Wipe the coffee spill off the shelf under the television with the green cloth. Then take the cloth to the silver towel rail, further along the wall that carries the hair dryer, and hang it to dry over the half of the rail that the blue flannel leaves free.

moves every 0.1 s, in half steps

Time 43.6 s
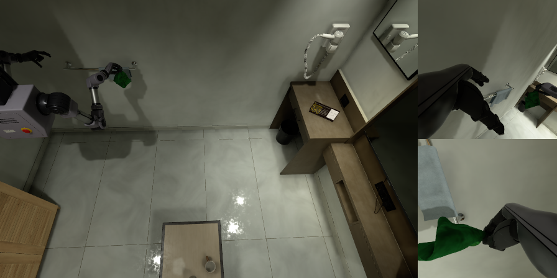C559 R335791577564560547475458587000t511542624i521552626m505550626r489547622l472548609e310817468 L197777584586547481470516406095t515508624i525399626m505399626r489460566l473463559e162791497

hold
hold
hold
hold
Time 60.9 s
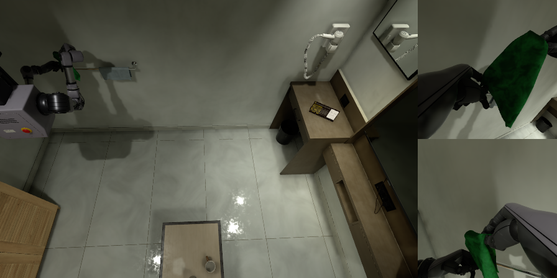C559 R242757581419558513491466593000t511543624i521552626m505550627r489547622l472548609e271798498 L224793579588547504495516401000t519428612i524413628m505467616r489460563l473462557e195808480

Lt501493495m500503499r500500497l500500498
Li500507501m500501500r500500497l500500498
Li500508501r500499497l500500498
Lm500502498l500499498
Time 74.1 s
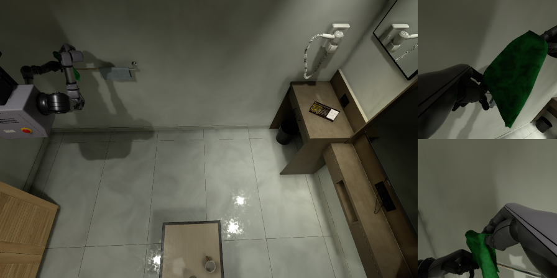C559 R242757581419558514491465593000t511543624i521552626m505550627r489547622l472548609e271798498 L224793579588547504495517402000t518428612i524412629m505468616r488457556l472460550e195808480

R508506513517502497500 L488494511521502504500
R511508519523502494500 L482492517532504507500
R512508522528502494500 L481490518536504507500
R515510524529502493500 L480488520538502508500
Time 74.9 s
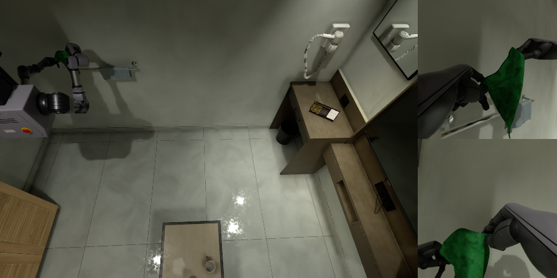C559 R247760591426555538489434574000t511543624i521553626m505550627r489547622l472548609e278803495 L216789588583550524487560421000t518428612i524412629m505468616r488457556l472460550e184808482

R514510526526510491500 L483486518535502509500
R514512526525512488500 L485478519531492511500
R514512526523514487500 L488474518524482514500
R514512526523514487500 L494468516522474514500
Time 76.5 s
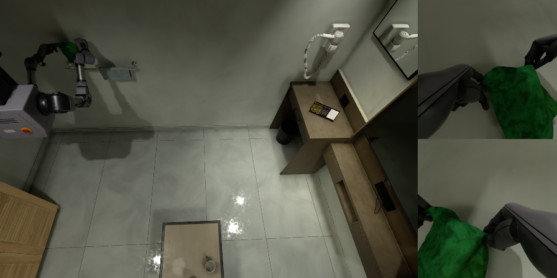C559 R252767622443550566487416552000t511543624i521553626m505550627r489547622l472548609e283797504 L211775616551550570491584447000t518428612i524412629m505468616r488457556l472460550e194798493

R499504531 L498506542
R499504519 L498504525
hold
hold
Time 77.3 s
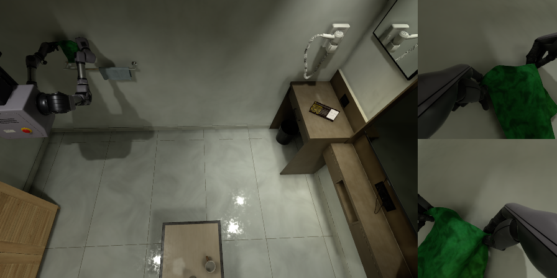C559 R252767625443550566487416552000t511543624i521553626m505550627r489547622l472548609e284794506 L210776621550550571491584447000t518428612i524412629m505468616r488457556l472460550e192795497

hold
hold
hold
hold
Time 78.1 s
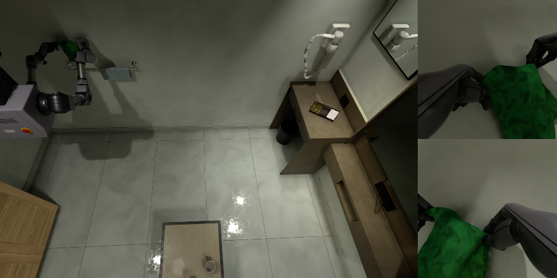C559 R252767625443550566487416552000t511543624i521553626m505550627r489547622l472548609e284794506 L210776621550550571491584447000t518428612i524412629m505468616r488457556l472460550e192795497

hold
hold
hold
hold
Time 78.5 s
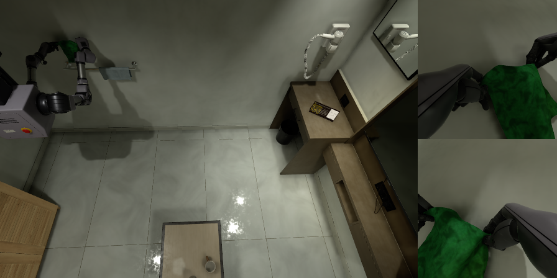C559 R252767625443550566487416552000t511543624i521553626m505550627r489547622l472548609e284794506 L210776621550550571491584447000t518428612i524412629m505468616r488457556l472460550e192795497

hold
hold
hold
hold
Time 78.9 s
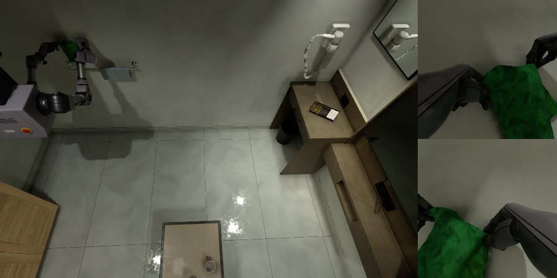C559 R252767625443550566487416552000t511543624i521553626m505550627r489547622l472548609e284794506 L210776621550550571491584447000t518428612i524412629m505468616r488457556l472460550e192795497

hold
hold
hold
hold
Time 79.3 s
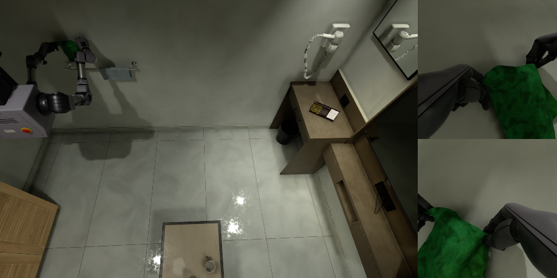C559 R252767625443550566487416552000t511543624i521553626m505550627r489547622l472548609e284794506 L210776621550550571491584447000t518428612i524412629m505468616r488457556l472460550e192795497

hold
hold
hold
hold
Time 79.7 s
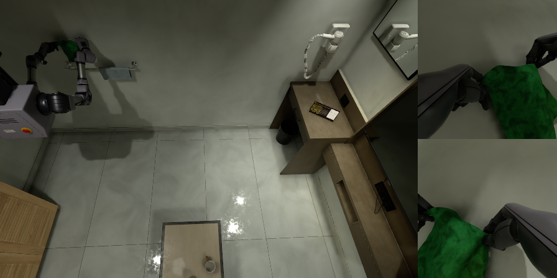C559 R252767625443550566487416552000t511543624i521553626m505550627r489547622l472548609e284794506 L210776621550550571491584447000t518428612i524412629m505468616r488457556l472460550e192795497

hold
hold
hold
hold
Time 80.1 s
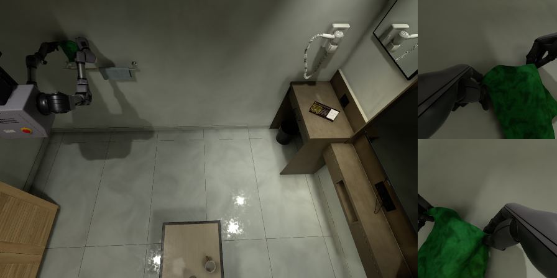C559 R252767625443550566487416552000t511543624i521553626m505550627r489547622l472548609e284794506 L210776621550550571491584447000t518428612i524412629m505468616r488457556l472460550e192795497

hold
hold
hold
hold
hold
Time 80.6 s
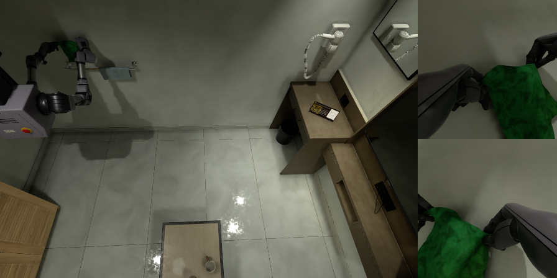C559 R252767625443550566487416552000t511543624i521553626m505550627r489547622l472548609e284794506 L210776621550550571491584447000t518428612i524412629m505468616r488457556l472460550e192795497

hold
hold
hold
hold
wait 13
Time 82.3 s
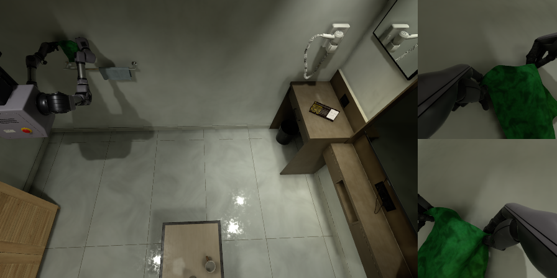C559 R252767625443550566487416552000t511543624i521553626m505550627r489547622l472548609e284794506 L210776621550550571491584447000t518428612i524412629m505468616r488457556l472460550e192795497

R500520500 L502522501
R503544499 L502544501
R506562499 L500560500
R504564501 L500562500
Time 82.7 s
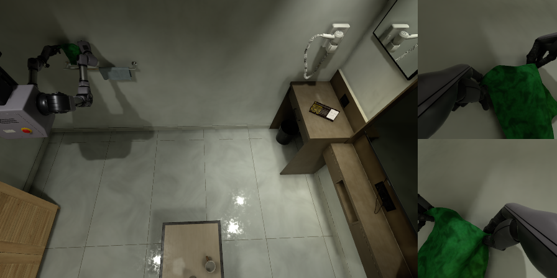C559 R253776625443550566487416552000t511543624i521553626m505550627r489547622l472548609e285796505 L210785621550550571491584447000t518428612i524412629m505468616r488457556l472460550e192796496

R504568501 L500566500
R504568501501502498500 L500566500
R506570499 L500568500
R504566501 L500566500
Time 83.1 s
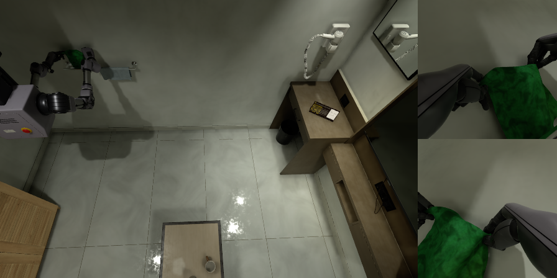C559 R254791625444550567487416552000t511543624i521553626m505550627r489547622l472548609e288800502 L210799621550550571491584447000t518428612i524412629m505468616r488457556l472460550e189798495

R506566502 L500566500499502502500
R506566499 L501564498
R506566494 L500560493502500501500
R503560488 L501554484503500499500
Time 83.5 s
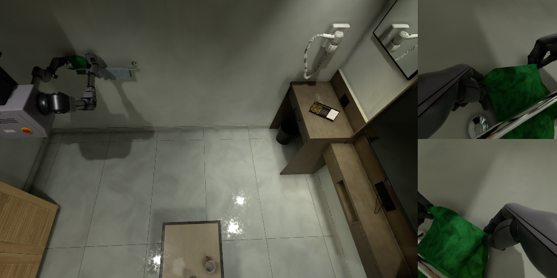C559 R255804624444550567487416552000t511543624i521553626m505550627r489547622l472548609e291801500 L211811620550550571491585447000t518428612i524412629m505468616r488457556l472460550e186798494

R503542473504500501500 L503538471506500499500
R502524461507500500500 L502524461509500501500
R502516453512498501500 L501520455512500501500
R503516452513498502500 L501522455514502500500
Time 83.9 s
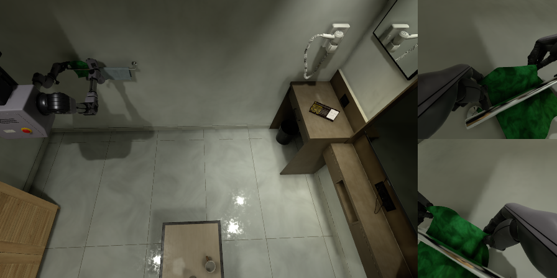C559 R255809616444546569487413547000t511543624i521553626m505550627r489547622l472548609e293807493 L211817612550545574491588453000t518428612i524412629m505468616r488457556l472460550e185804487

R504518455514500500500 L502524461514502500500
R502522458514500500500 L503530463514502500500
R501530462513498502500 L501538469512500501500
R501536469512498501500 L499540476510500499500
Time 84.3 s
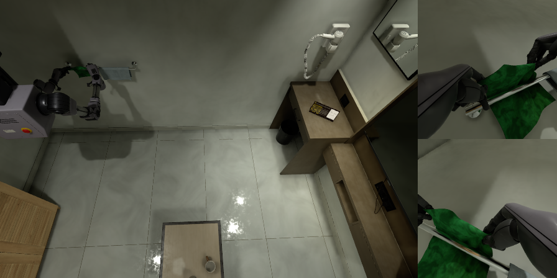C559 R256814608444539573487409538000t511543624i521553626m505550627r489547622l472548609e297811486 L211823605550538578490592461000t518428612i524412629m505468616r488457556l472460550e182808482

R502538479507500500500 L500538486507500500500
R501536488504500501500 L498536492
R499534494 L499532497
R501528498 L501528498
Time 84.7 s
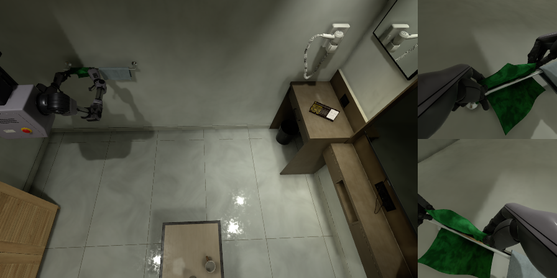C559 R256821606444536575487407536000t511543624i521553626m505550627r489547622l472548609e300812484 L211830604550536579490593464000t518428612i524412629m505468616r488457556l472460550e180807483

R500518500 L500518500
hold
hold
R500500500
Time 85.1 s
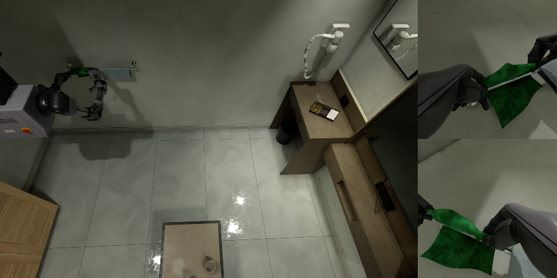C559 R256823606444536574487407536000t511543624i521553626m505550627r489547622l472548609e300812485 L211832604550536579490593463000t518428612i524412629m505468616r488457556l472460550e180806484

hold
hold
hold
hold
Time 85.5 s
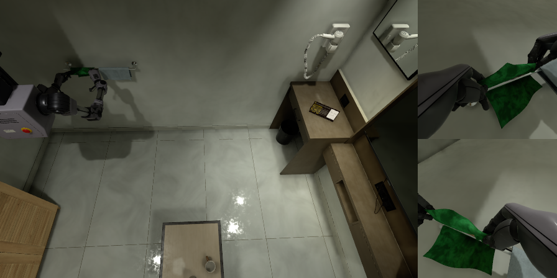C559 R256823606444536574487407536000t511543624i521553626m505550627r489547622l472548609e301812485 L211832604550537578490593463000t518428612i524412629m505468616r488457556l472460550e180806484

hold
hold
hold
hold
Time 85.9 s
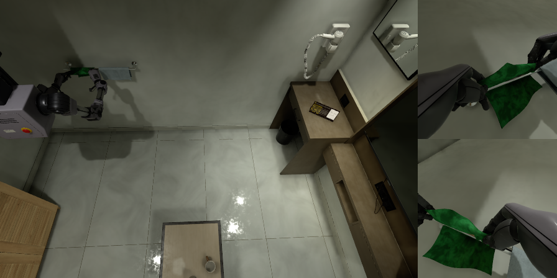C559 R256823606444536574487407536000t511543624i521553626m505550627r489547622l472548609e301812485 L211832604550537578490593463000t518428612i524412629m505468616r488457556l472460550e180806484

hold
hold
hold
hold
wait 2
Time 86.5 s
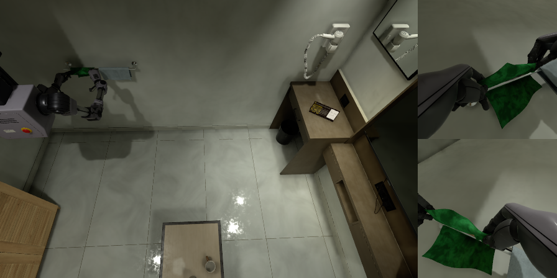C559 R256823606444536574487407536000t511543624i521553626m505550627r489547622l472548609e301812485 L211832604550537578490593463000t518428612i524412629m505468616r488457556l472460550e180806484

hold
hold
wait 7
Rt509537479
Rt508527485i498481491m500494495r500504500l499505501
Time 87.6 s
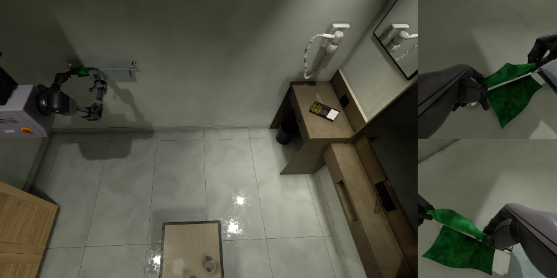C559 R256823606444536574487407536000t511543624i521553626m505550627r489547622l472548609e301812485 L211832604550537578490593463000t518428612i524412629m505468616r488457556l472460550e180806484

Rt505504497i500499498m500506498r499514501l498510501
Rt503484501i501511500m500514500r499516500l496517501
Rt503480502i501512499m500518500r499516500l496519500
Rt504479502i502516499m500517500r499510499l498511499
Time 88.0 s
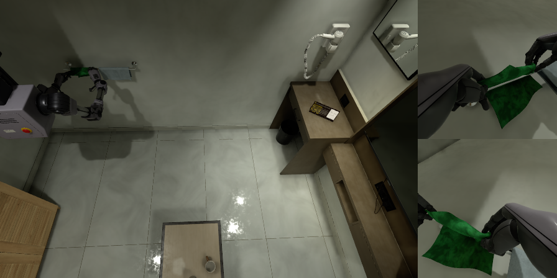C559 R256823606444536574487407536016t514532624i522562626m505563626r488564622l468566610e301812485 L211832604550537578490593463000t518428612i524412629m505468616r488457556l472460550e180806484

Rt502491500i501512498
Rt501499500i500504500m500502500
Ri500498501m500498501r500501500
Rm500498500
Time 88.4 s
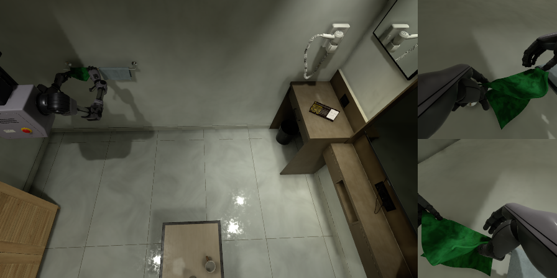C559 R256823606444536574487407536032t516523625i523571625m505571625r487569621l467570609e301812485 L211832604550537578490593463000t518428612i524412629m505468616r488457556l472460550e180806484

Rt499501500i500498500
Rm500499500
hold
hold
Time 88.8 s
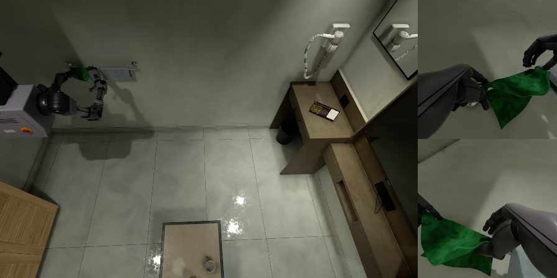C559 R256823606444536574487407536030t515524625i522569625m505569626r487569621l467570609e301812485 L211832604550537578490593463000t518428612i524412629m505468616r488457556l472460550e180806484

hold
Lt497517506
hold
Lt496519507
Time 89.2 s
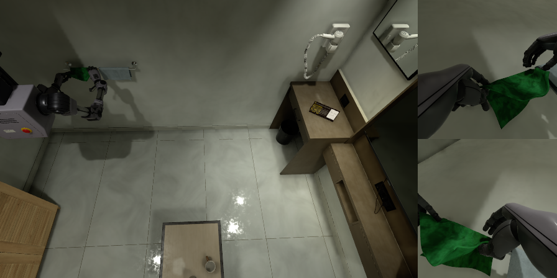C559 R256823606444536574487407536030t515524625i522569625m505569626r487569621l467570609e301812485 L211832604550537578490593463000t518436614i523419629m505470614r488457556l472460550e180806484

Lt494524508
Lt493525507
Lt493526506
Lt492526505
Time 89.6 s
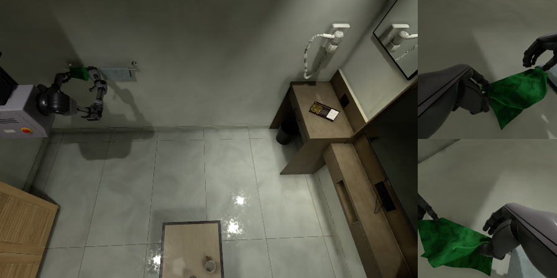C559 R256823606444536574487407536030t515524625i522569625m505569626r487569621l467570609e301812485 L211832604550537578490593463000t515456620i523421629m505473612r488457556l472460550e180806484

Lt493524504
Lt493520502
Lt493517502
Lt493516502
hold
R501500498 L499500497
